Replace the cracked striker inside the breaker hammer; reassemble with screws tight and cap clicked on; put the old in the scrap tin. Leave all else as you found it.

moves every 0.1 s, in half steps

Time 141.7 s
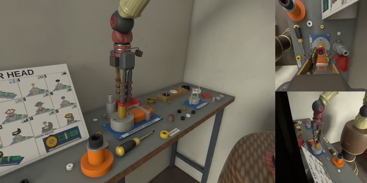C521 R484563410500600500433500575031e544429352

R501460499
R500454500500500500513
R492464514
R482480530
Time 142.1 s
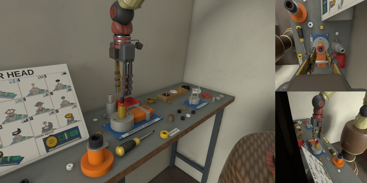C521 R484556410500600500433500575041e546426350

R468496552
R458506568
R453514575
R455516574
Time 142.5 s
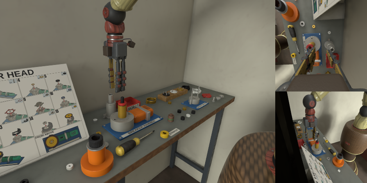C521 R475557423501600500433501575044e539433359

R465518558
R475516542
R489516520
R496510507
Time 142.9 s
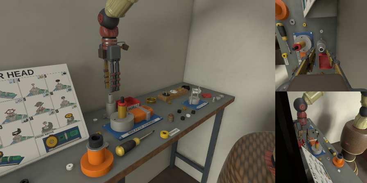C521 R470561433501600499433501575044e534441366

R501506499
R503502497501500501500
hold
R501498499
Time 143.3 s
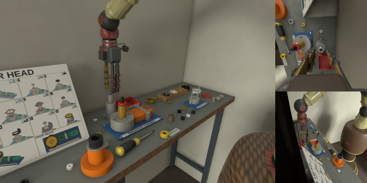C521 R470562433500600500433500575044e533441366

hold
hold
R500528497
R500556497500500500466
R501566496
